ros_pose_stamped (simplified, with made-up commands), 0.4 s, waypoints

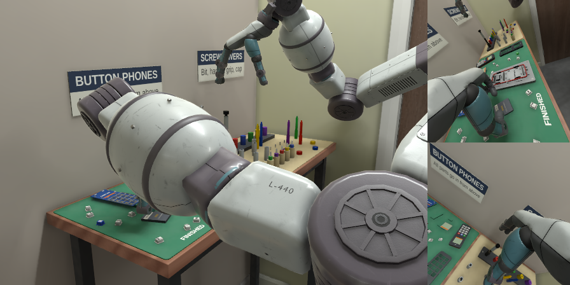R 711 -82 1058, 0 0 -100, 100 0 0, 119, tips 21 -14 152, 30 130 154, 6 130 155. L 701 353 829, 0 0 -100, -29 96 0, 25, tips 24 -26 133, 25 -90 135, 9 -54 92. Camera 254 901 1146, 47 -84 -25, -87 -49 -1
right_pose: {position: {x: 0.7112, y: -0.0819, z: 1.0583}, orientation: {x: -0.707, y: -0.707, z: 0.000, w: 0.000}}
right_gripper: {position: 0.1190}
right_thumb: {thumb_x: 0.0213, thumb_y: -0.0135, thumb_z: 0.1519}
right_index: {index_x: 0.0300, index_y: 0.1295, index_z: 0.1536}
right_middle: {middle_x: 0.0057, middle_y: 0.1302, middle_z: 0.1545}
left_pose: {position: {x: 0.7012, y: 0.3534, z: 0.8289}, orientation: {x: -0.146, y: 0.989, z: -0.001, w: 0.002}}
left_gripper: {position: 0.0249}
left_thumb: {thumb_x: 0.0240, thumb_y: -0.0264, thumb_z: 0.1333}
left_index: {index_x: 0.0249, index_y: -0.0895, index_z: 0.1351}
left_middle: {middle_x: 0.0088, middle_y: -0.0540, middle_z: 0.0923}

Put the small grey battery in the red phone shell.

right_pose: {position: {x: 0.7110, y: -0.0818, z: 1.0583}, orientation: {x: -0.707, y: -0.707, z: 0.000, w: 0.000}}
left_pose: {position: {x: 0.6967, y: 0.3552, z: 0.8055}, orientation: {x: -0.146, y: 0.989, z: 0.000, w: 0.002}}
left_gripper: {position: 0.0251}
left_thumb: {thumb_x: 0.0240, thumb_y: -0.0262, thumb_z: 0.1333}
left_index: {index_x: 0.0249, index_y: -0.0896, index_z: 0.1350}
left_middle: {middle_x: 0.0088, middle_y: -0.0540, middle_z: 0.0918}
